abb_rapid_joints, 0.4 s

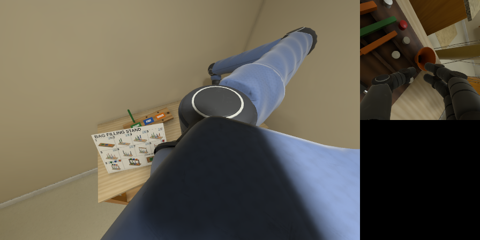R joints 84 117 -120 97 -84 22 -33, 35 -752 126, -29 54 -80, -2 83 56, 18, tips 0 -21 177, 15 20 178, -15 20 179. Torso joints 921. Base. Head -68 52. Camera 77 -81 869, 23 -57 -79, -93 -37 0
MoveAbsJ [83.7,116.9,-120.0,97.0,-83.9,22.0,-33.0], vmax, fine, tool0;
g_MoveTo 18.2;
Set_thumb [0.0,-20.8,176.6];
Set_index [15.2,20.0,177.8];
Set_middle [-15.2,19.9,178.5];
Set_torso [920.5];
Set_base [0.0,0.0,0.0];
Set_head [-68.0,51.9];

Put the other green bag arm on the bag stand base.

MoveAbsJ [77.4,111.0,-125.2,80.0,-83.5,28.3,-14.0], vmax, fine, tool0;
g_MoveTo 18.4;
Set_thumb [0.0,-20.9,177.3];
Set_middle [-15.2,19.8,178.6];
Set_torso [922.0];
Set_head [-67.9,51.8];
